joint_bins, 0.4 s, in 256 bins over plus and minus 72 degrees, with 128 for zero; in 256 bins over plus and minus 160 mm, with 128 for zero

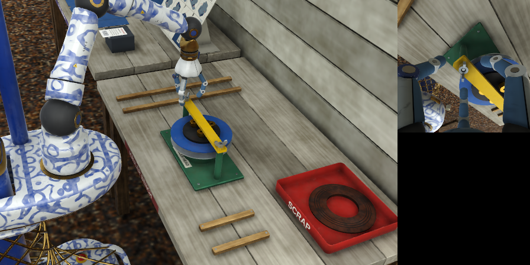R joints -56 36 -52 96 31 64 64, 510 151 168, 0 0 -100, 34 -94 0, 75, tips 0 -43 147, 36 21 147, -45 26 146. Torso joints 494. Base. Camera -40 -1127 1063, 34 72 -61, 92 -39 6

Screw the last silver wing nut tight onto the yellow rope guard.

128 109 131 128 110 137 95 182 128 121 128 134 132 128 125 130 128 128 128 128 128
